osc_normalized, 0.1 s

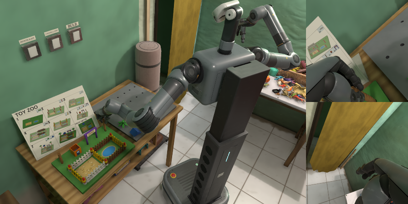R 359 -451 485, 0 -1 -100, 92 -39 0, 96, tips 17 -13 122, 29 106 123, 6 107 125, -18 107 121. L 366 556 108, 1 5 -100, -93 -37 -3, 4, tips 17 -35 123, 24 -53 124, 6 -58 125, -14 -42 56. Base. Camera -659 782 1107, 67 -38 -64, -47 -88 3

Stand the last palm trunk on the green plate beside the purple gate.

[0.000, 0.000, 0.000, 0.000, 0.000, 0.000, -1.00, 0.000, 0.000, 0.000, 0.000, 0.000, 0.000, 0.000, 0.000, 0.000, 0.000, 0.000, 0.000, 0.003, -0.001, -0.026, 0.000, 0.000, 0.000, 1.00, 0.000, 0.000, 0.000, 0.000, 0.000, 0.000, 0.000, 0.000, 0.000, 0.000, 0.000, 0.000, 0.000, 0.000, 0.000]
